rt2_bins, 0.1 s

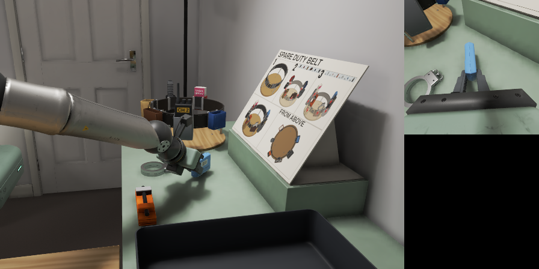R 635 -27 37, 54 55 -64, 72 -70 0, 21. Camera 448 -888 434, 22 92 -32, 97 -23 2

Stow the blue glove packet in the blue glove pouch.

0 128 128 141 123 123 133 229
